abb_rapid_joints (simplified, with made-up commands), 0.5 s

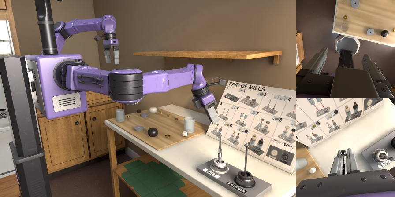R joints 80 88 98 102 -84 -82 -111, 517 -520 158, 37 -19 -91, -46 -89 0, 11. L joints 146 34 66 106 100 109 -153, 401 100 381, 0 0 -100, 0 -100 0, 94. Torso joints 732. Base. Camera -198 -1058 475, 57 79 -24, 80 -60 -5
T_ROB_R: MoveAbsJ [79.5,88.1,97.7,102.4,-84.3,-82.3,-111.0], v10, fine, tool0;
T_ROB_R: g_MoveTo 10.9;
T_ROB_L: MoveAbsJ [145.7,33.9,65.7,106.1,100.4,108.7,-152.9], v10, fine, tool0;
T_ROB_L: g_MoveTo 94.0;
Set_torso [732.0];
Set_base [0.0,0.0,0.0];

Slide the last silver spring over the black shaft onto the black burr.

T_ROB_R: MoveAbsJ [79.1,102.8,98.6,99.1,-81.0,-74.2,-128.9], v300, fine, tool0;
T_ROB_R: g_MoveTo 0.0;
T_ROB_L: MoveAbsJ [145.6,33.9,65.7,106.2,100.4,108.5,-152.8], v10, fine, tool0;
